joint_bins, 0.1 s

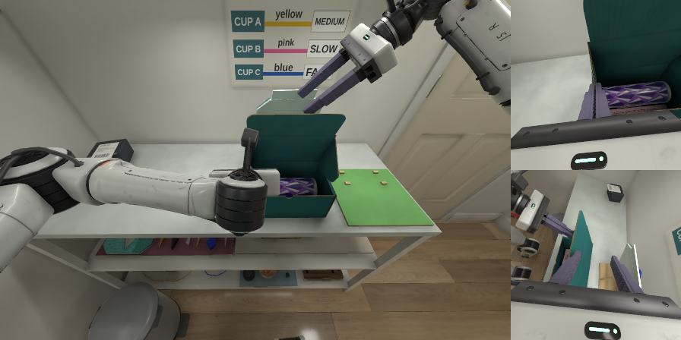R joints 93 43 -60 72 -69 89 -53, 571 -165 335, 17 66 -73, 98 -7 17, 70. L joints 83 13 -90 121 -152 103 97, 497 -9 174, 82 -4 -57, -5 -100 1, 2. Torso joints 303. Base. Head -4 43. Camera 153 -6 498, 73 -6 -68, -8 -100 0

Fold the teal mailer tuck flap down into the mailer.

127 128 127 134 128 126 134 140 128 128 128 128 128 128 128 9 128 128 128 128 128 128
